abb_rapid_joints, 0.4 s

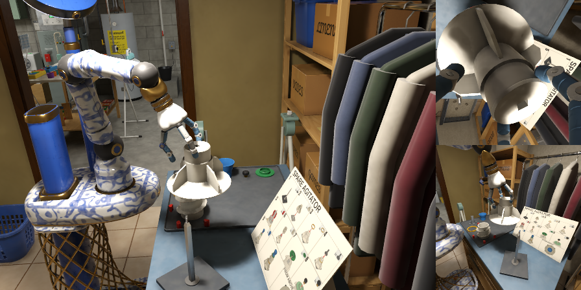R joints -48 -18 -85 97 -3 62 -33, 396 -299 381, 45 -3 -89, 89 -10 45, 93, tips 0 -67 146, 45 18 149, -45 17 149. Torso joints 579. Base. Camera 456 -1265 803, 2 92 -39, 100 -4 -4
MoveAbsJ [-48.4,-17.6,-84.9,97.1,-2.7,62.3,-32.5], vmax, fine, tool0;
g_MoveTo 93.2;
Set_thumb [0.0,-67.3,146.5];
Set_index [45.4,18.1,148.7];
Set_middle [-44.6,17.0,148.6];
Set_torso [578.8];
Set_base [0.0,0.0,0.0];

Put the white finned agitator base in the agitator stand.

MoveAbsJ [-62.9,-26.5,-100.9,86.0,-10.2,67.0,-35.2], vmax, fine, tool0;
g_MoveTo 78.3;
Set_thumb [0.0,-67.0,147.1];
Set_index [20.7,14.8,145.4];
Set_middle [-18.8,13.0,144.5];
Set_base [-0.2,0.0,0.0];
